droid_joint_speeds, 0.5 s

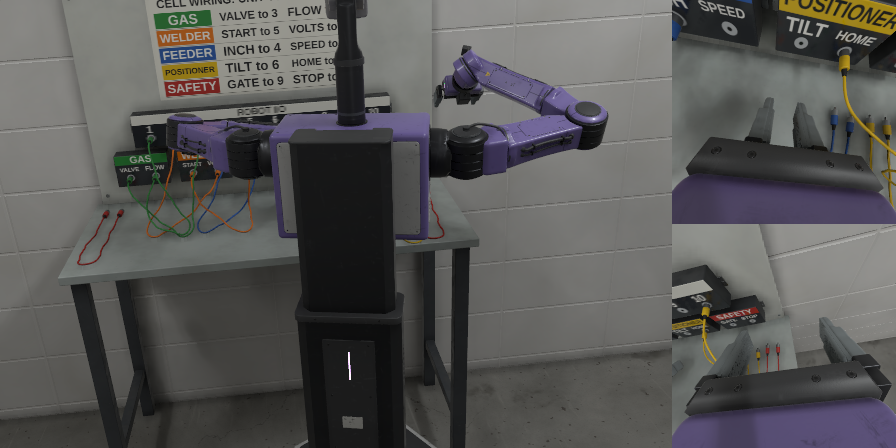R joints 99 72 102 125 45 76 25, 556 -224 1108, 79 18 -59, 22 -97 0, 94. L joints 90 55 78 132 5 102 64, 502 185 911, 69 16 -71, 22 -97 -1, 30. Torso joints 701. Base. Camera -1446 -211 1628, 90 16 -41, 15 -99 -6

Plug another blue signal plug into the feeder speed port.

[0.00, 0.00, 0.00, 0.00, 0.00, 0.00, 0.00, 0.00, -0.16, -0.54, -0.02, -0.45, -0.10, 0.03, 0.14, 0.68, 0.000, 0.000, 0.000, 0.000]
